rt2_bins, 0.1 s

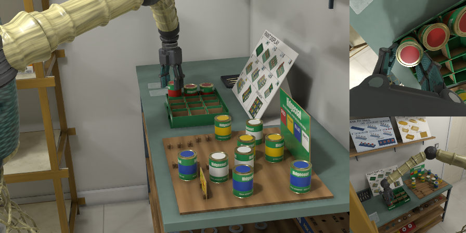R 879 123 952, -1 -1 -100, 23 -97 1, 56. Base. Camera -255 -1405 1574, 55 74 -37, 79 -61 -5

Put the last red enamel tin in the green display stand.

0 128 128 121 128 128 128 157 128 128 128
